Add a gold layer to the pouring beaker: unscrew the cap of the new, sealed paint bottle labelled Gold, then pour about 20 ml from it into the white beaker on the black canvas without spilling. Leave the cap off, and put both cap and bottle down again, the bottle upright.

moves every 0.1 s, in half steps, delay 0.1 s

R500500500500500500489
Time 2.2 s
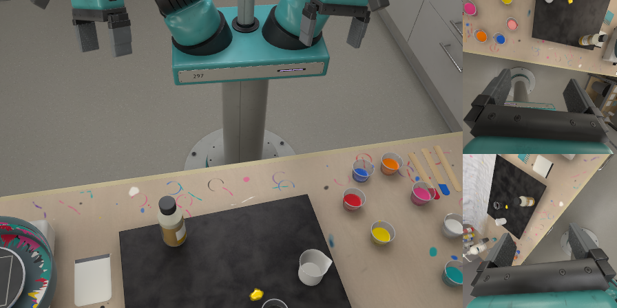C553 R439637416505588452423534554094 L546640427488592462404479481094

R503500498502502499500 L496504498
R508502494502504499476 L491510494497500500493
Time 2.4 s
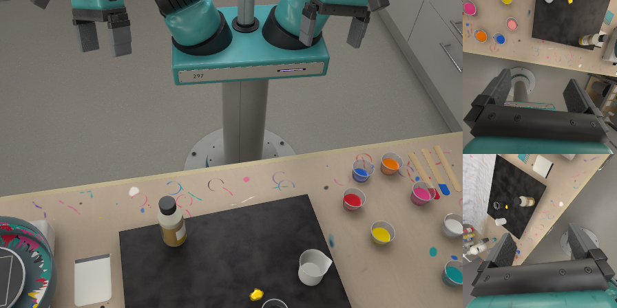C553 R439637416505588452423534555083 L546640427488592462404479481094

R519506488505508496500 L482520489493500498500
R530508483507514492482 L471530484488500497496
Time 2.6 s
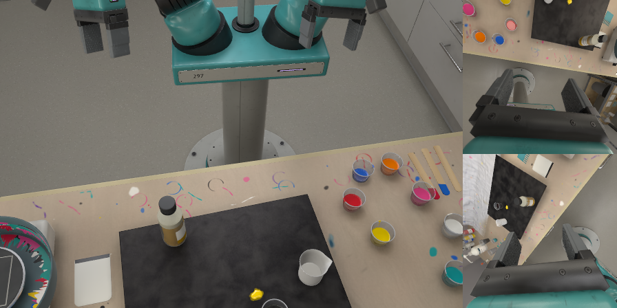C553 R442638414504589454426534559064 L544643426489591459404480481083

R540510473510520490500 L458544477484500495500
R549510466513526488500 L446554471478500494500
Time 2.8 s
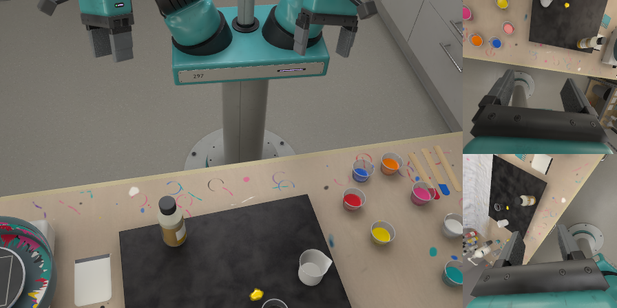C553 R445639412504590456431534564056 L540647424490588454404480482083

R556514461514530489500 L439560465475500494500
R559512461514530489500 L437560465474500492500
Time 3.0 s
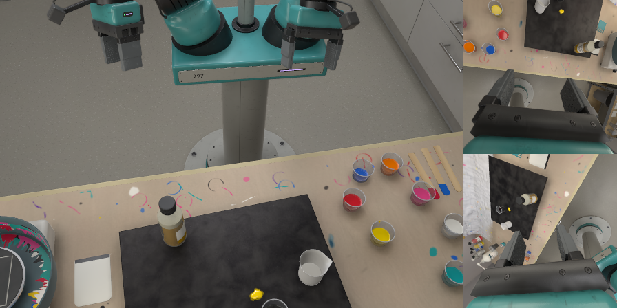C553 R451640408503592461440533573056 L533653420492584446403481484083

R560514460516530488500 L435562463474500492500
R562514459516532488500 L433562463474500492500
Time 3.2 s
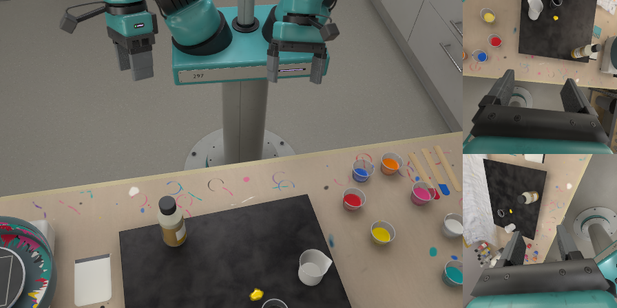C553 R458642403503594466450531581056 L526660416494579439403482486083

R562514459514534489500 L433560463473500490500
R560512460514532492500 L433556463471500492500
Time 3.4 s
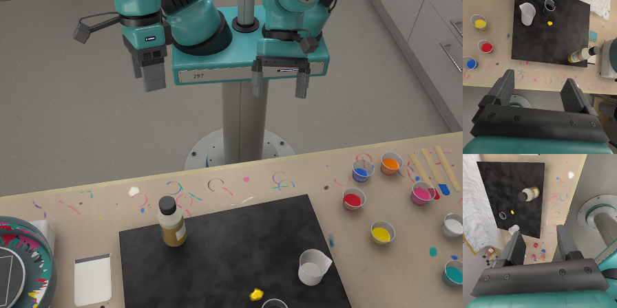C553 R464643399503596471462528588056 L519666412497573432402484488083

R562514459514532492500 L431554461471500492500
R562514459514534492500 L429552461471500492500
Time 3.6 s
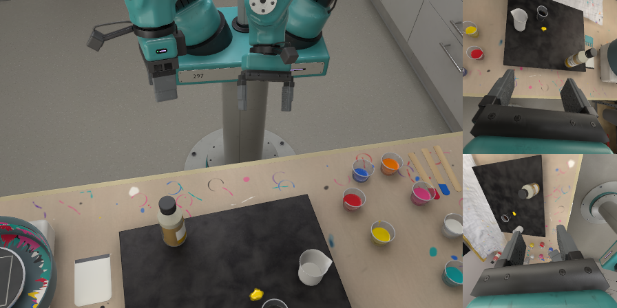C553 R473645394502597477477523595056 L510674407498564423401486491083

R560514460515534494500 L427552459470500490500
R561514462515534494500 L427550459468498491500
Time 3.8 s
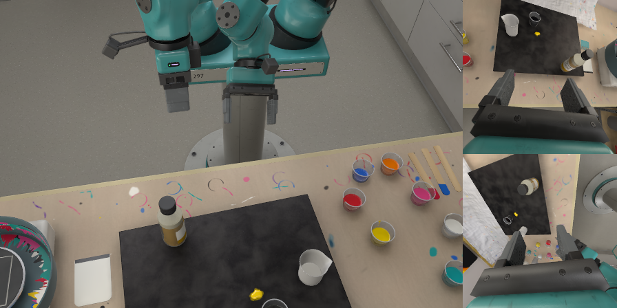C553 R477646390501598481487519597056 L504678404500557418401488492083

R560512460514532495500 L429548461468498491500
R560512460515532496500 L427546462468500491500
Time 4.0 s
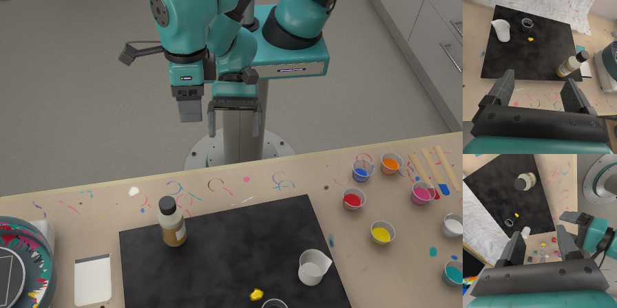C553 R484648386501599486500514599056 L496683400501548412401490493083

R560514460513532498500 L429544461468500491500
R560514460513534498500 L426544458468500491500
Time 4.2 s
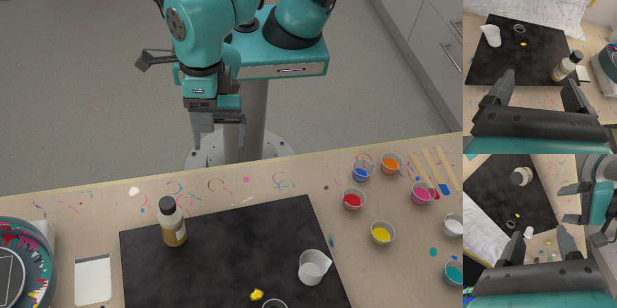C553 R491649382501600491512509599056 L488688395502537407400492495083

R554512465512530499500 L425542459468500491500
R543508471510524500500 L426538461470498490500
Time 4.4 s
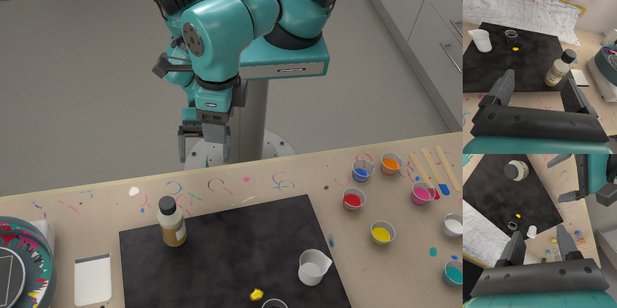C553 R496650378500600496523504597056 L479693391503527404400495496083

R532506479507518500500 L432532466471498492500
R520504487504512499500 L447526472477500492500
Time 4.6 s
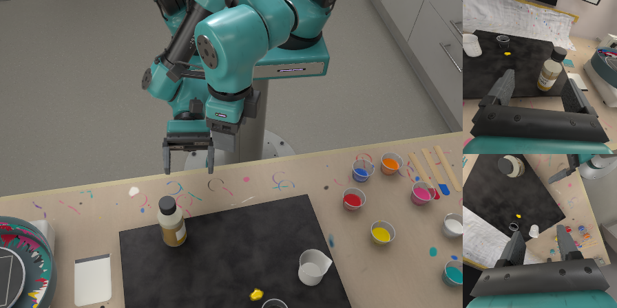C553 R500651376500600499530501595056 L472696387504517401400497496083

R511502494 L462520479482500493500
L475510486488500497500
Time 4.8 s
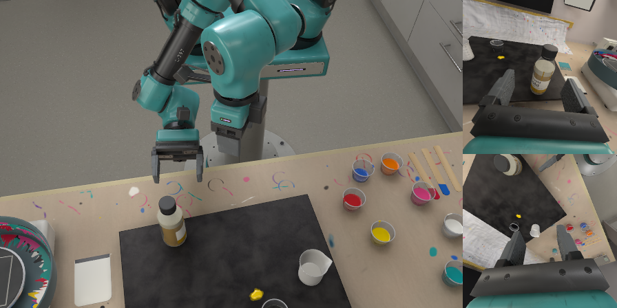C553 R501651375500600500533500594056 L467699385504510401400500496083

R502500499500500500500 L487504492
hold
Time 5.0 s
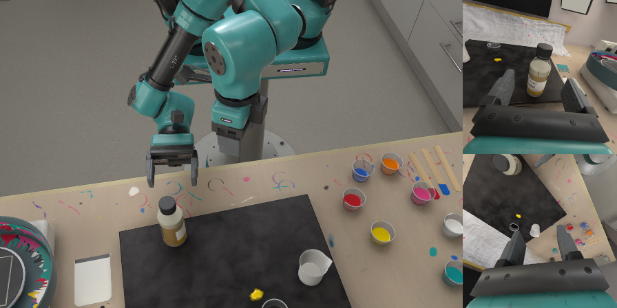C553 R501651375500600500533500594056 L465699384504507400400500496083

R500500500 L500500500
hold
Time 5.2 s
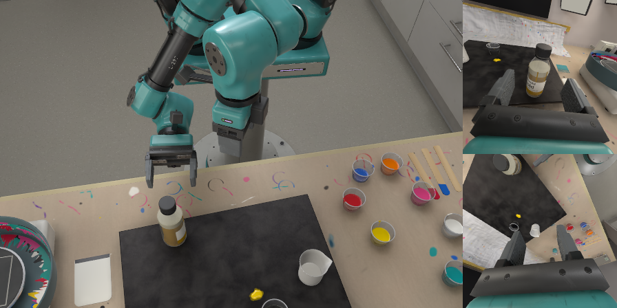C553 R501651375500600500533500594056 L465699384504507400400500496083

hold
R500500500500510500500 L501502494
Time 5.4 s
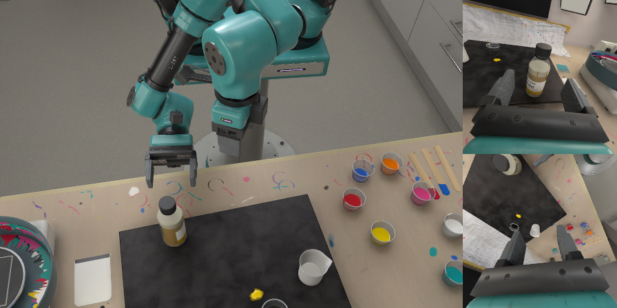C553 R501651375500600500533500594056 L465699384504507400400500496083

R500500500500528500500 L500506487
R500500500500550500500 L500512473
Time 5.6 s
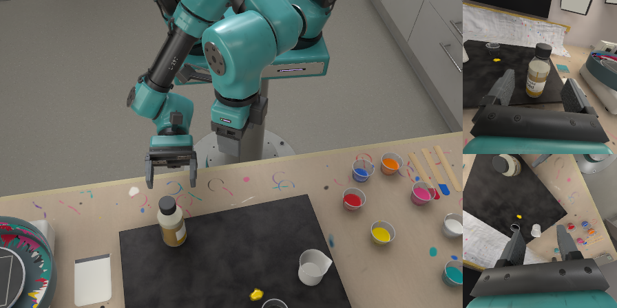C553 R501651375500600500541500591056 L465700383504507400400500496083

R500500500500570500500 L501520457
R500500500502582499500 L502524449
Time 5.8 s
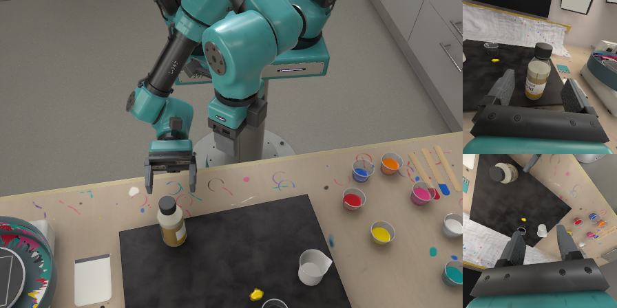C553 R501651375500600500563500578056 L465702378504507400400500496083

R500500500502592499500 L501526447500500500494
R500500500500596500500 L501524452
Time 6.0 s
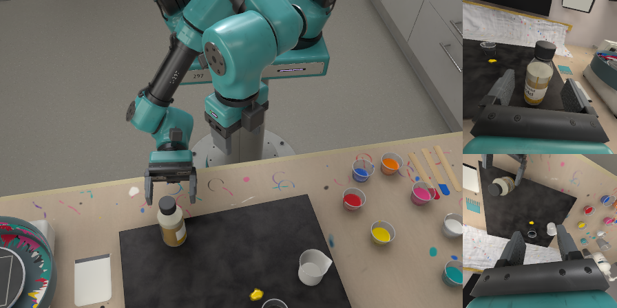C553 R501651375500600500585500553056 L465705373504507400400500496080

R500500500500596500500 L502520456500500500491
R500500500500594500500 L501514464
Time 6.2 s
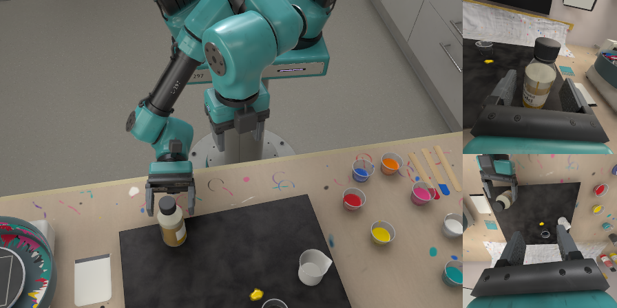C553 R501651375500600500598500520056 L465707368504507400400500496071

R499500498500596500500 L501510472500500500497
R500500500500592500500 L501506482
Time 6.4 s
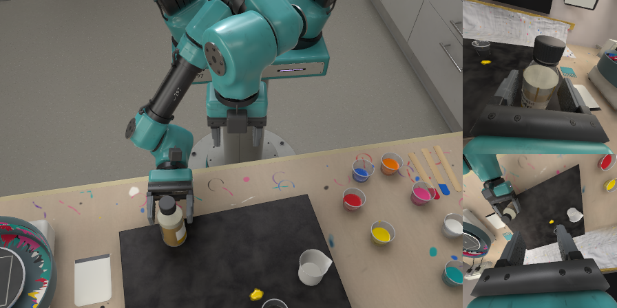C553 R501651375500600500599500484056 L466708365505507400400500495068

R500500500500588497500 L500502487500500500478
R500500500500572497500 L500500493
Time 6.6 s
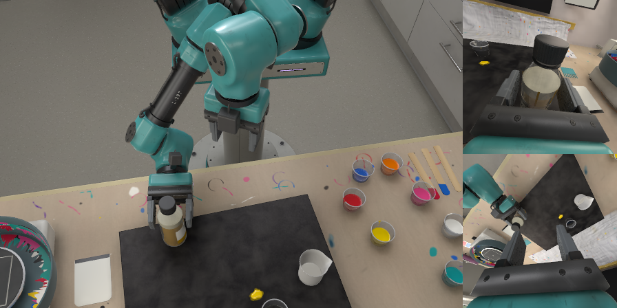C553 R501651375500600500588500452056 L466708363505507400400500495059

R500500500500556500500 L500500497
R500500500500534500500
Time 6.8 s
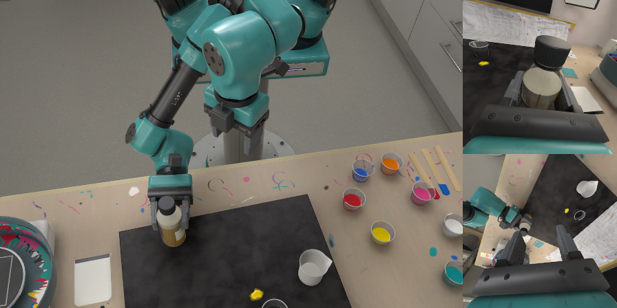C553 R501651375500600500575500434056 L465708363505507400400500495051

R500500500500512500500
R500500500
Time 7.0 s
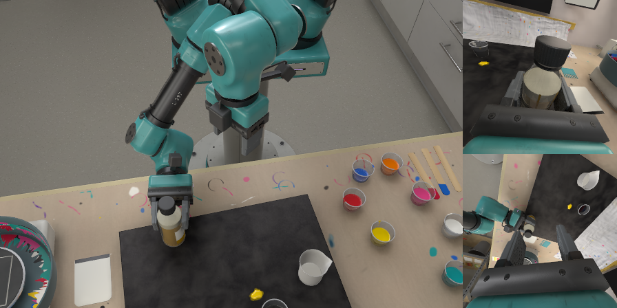C553 R501651375500600500571500430056 L466708363505507400400500495051

L500500500500500500493
R500500500500500500500 L500500500500500500490
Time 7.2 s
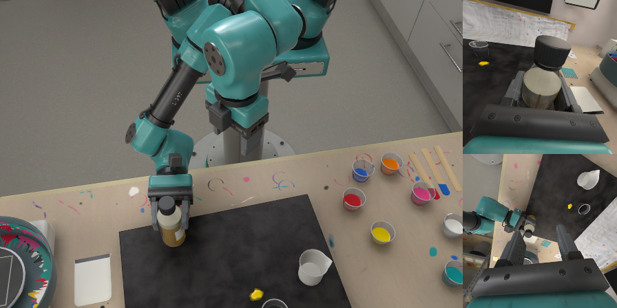C553 R501651375500600500572500430056 L466708363505507400400500495051

R500500500500512500500 L502498499
R500500500500530500500 L502492499
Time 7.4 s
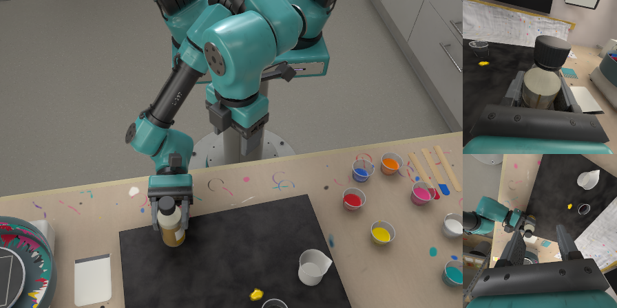C553 R501651375500600500569500428056 L466708363505507400400500495050

R500500500500552500500 L513480498
R500500500500574500500 L530468497
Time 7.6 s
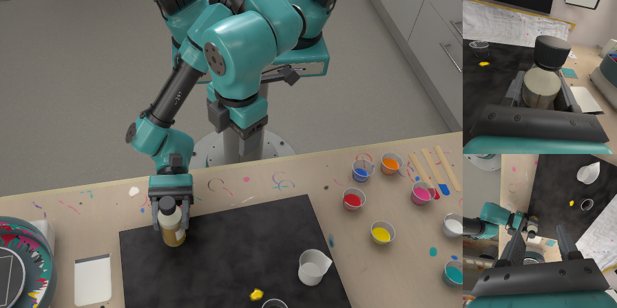C553 R501651375500600500555500416056 L467707362505507400400500495050

R500500500500586500500 L554462495
R500500500500588500500 L572456493
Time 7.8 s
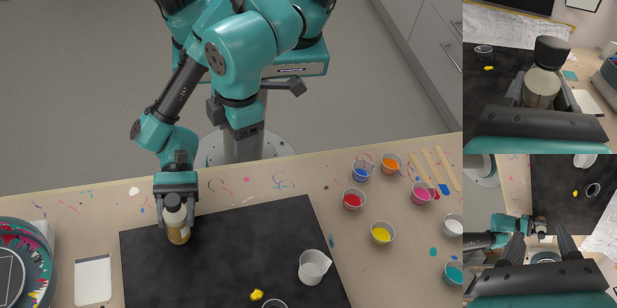C553 R501651375500600500526500403056 L472703362504507400400500496050

R500500500500578500500 L587454490
R500500500500558500500 L593456491
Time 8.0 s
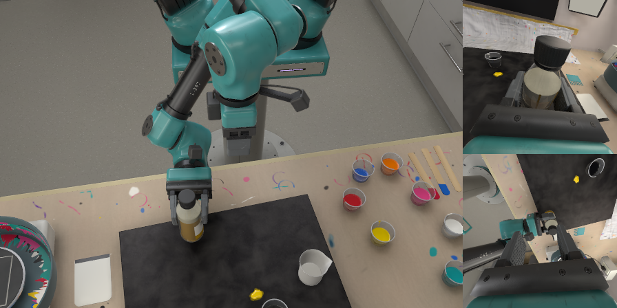C553 R501651375500600500496500400056 L481698361504507400400500496050

R503502498500536500500 L597462490
R509504496500516500500 L602468489
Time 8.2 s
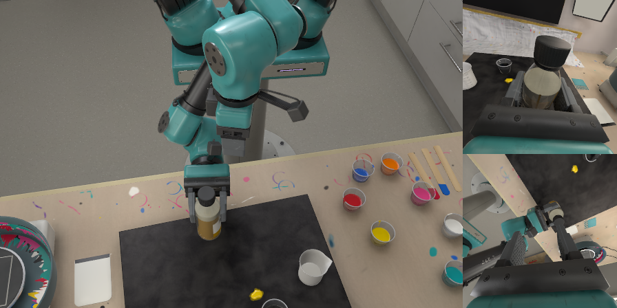C553 R502652375500600500481500402056 L492693360504507400400500496050

R519508488 L604478490
R528512481 L603484491
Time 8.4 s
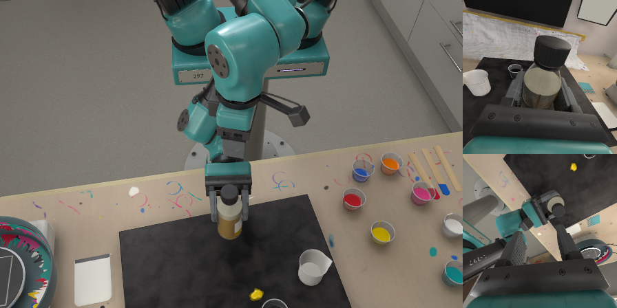C553 R503652374500600500479500402056 L503691359504507400400500496050

R540518473 L597488490
R552522466 L590490490
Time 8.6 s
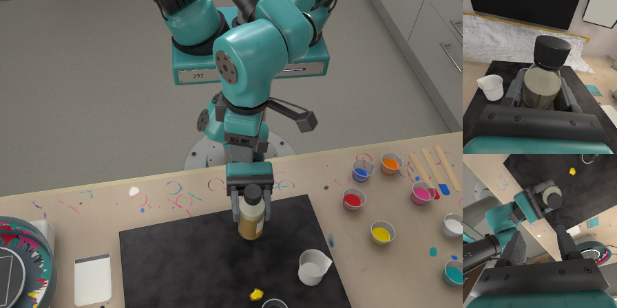C553 R508654371500600500479500402056 L514690358504507400400500496050

R555526464 L565494494
R557526463 L542496496
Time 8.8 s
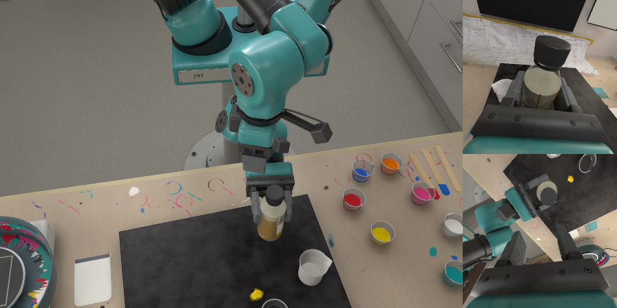C553 R514657367500600500479500402056 L522689357504507400400500496050

R552524466 L523498498
R544520472
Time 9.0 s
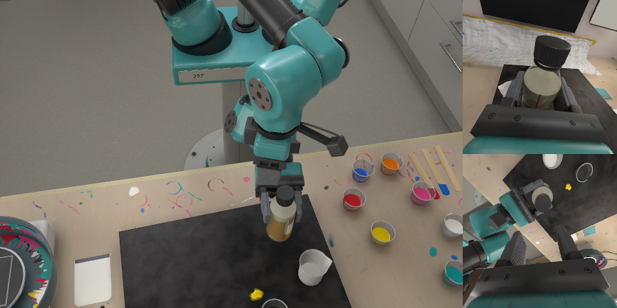C553 R519660363499600500479500402056 L524689357504507400400500496050

R532514479
R519508486
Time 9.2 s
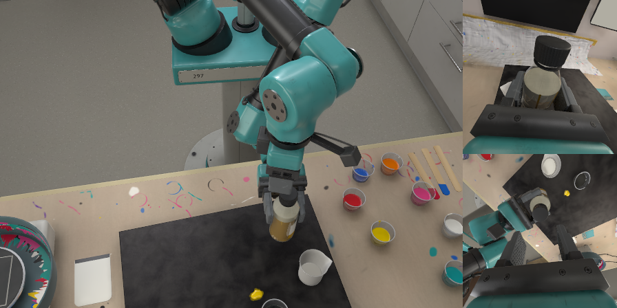C553 R523661361499600500479500402056 L525689357504507400400500496050

R510504493
hold
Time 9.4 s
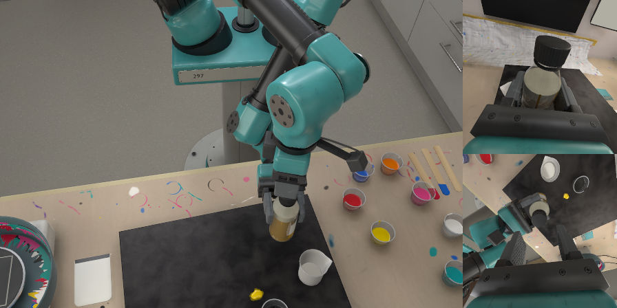C553 R524662360499600500479500402056 L525689357504507400400500495050

hold
hold
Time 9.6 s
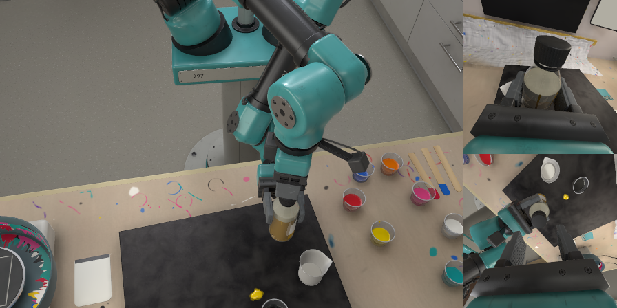C553 R524662360500600500479500402056 L524689357504507400400500495050

R500506500
R503516500
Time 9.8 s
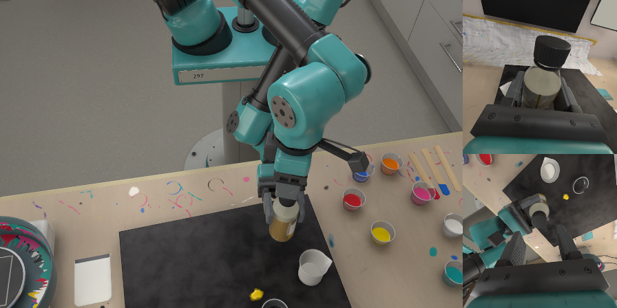C553 R524662360500600500479500402056 L524689357504507400400500495050

R504528502
R505538504500500500497
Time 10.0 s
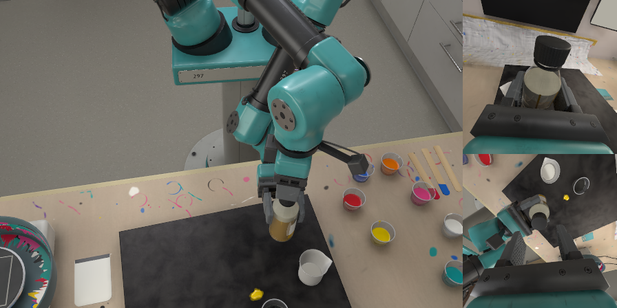C553 R525665360500600500479500402056 L524689357504507400400500495050

R505542504
R504538502500500500493
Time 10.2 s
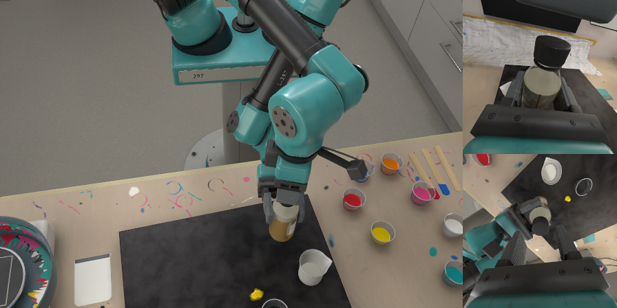C553 R526670360500600500479500402053 L524689357504507400400500495050

R503532500
R501526502
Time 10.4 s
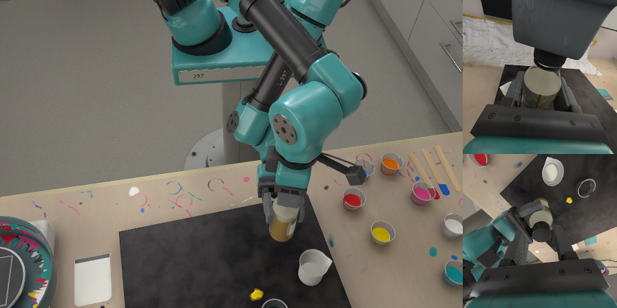C553 R526673360500600500479500402048 L524689357504507400400500495050

R501518502
R500512500
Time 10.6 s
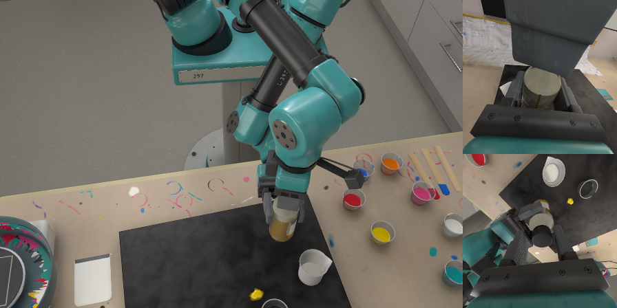C553 R526676361500600500479500402048 L524689357504507400400500495050

hold
R500500500500500500497
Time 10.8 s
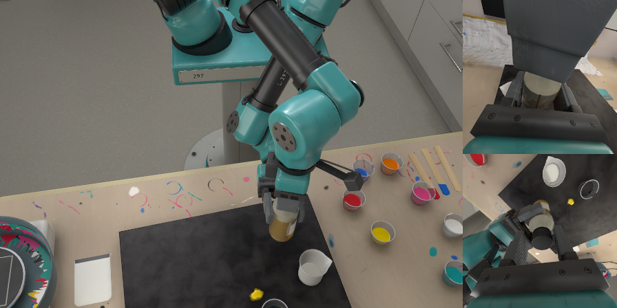C553 R526676360500600500479500402048 L524689357504507400400500495050

R500498500500500500474
hold
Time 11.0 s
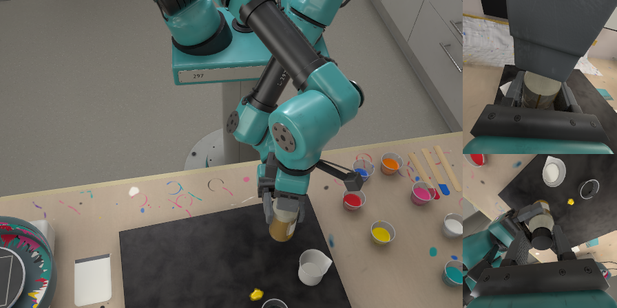C553 R526676360500600500479500402036 L525689357505507400400500495050

hold
R501500502
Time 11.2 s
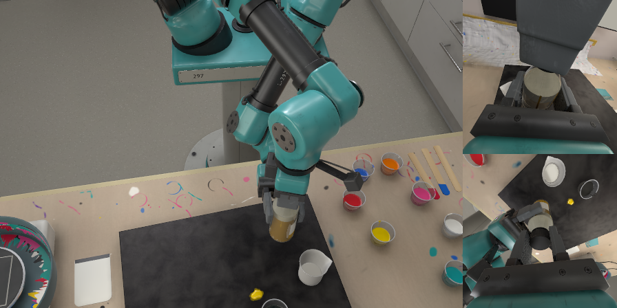C553 R526676360500600500479500402032 L525689357504507400400500495050

hold
hold
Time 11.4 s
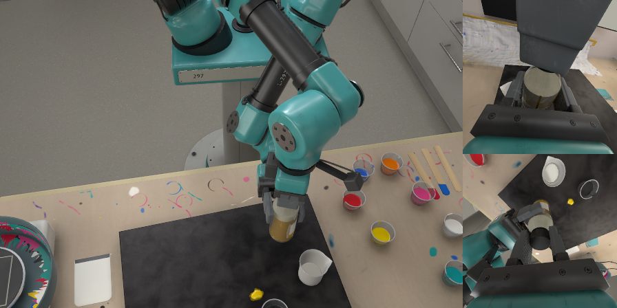C553 R526676360499600500479500402032 L525689357504507400400500495050

R501500502502490499500
R501500502502476499500
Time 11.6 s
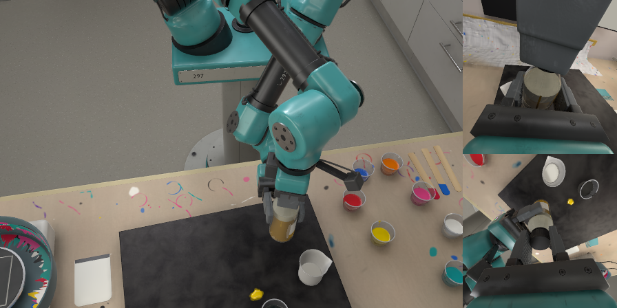C553 R526676360500600500482500402032 L525689357505507400400500495050

R500500500500462500500 L499500498500502500500
R500500500500450500500
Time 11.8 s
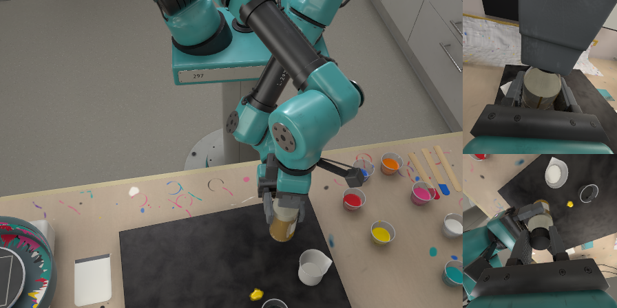C553 R526676361499600500495500400032 L525689357505507400400500495050

R500500500500436500500
R500500500500424500500
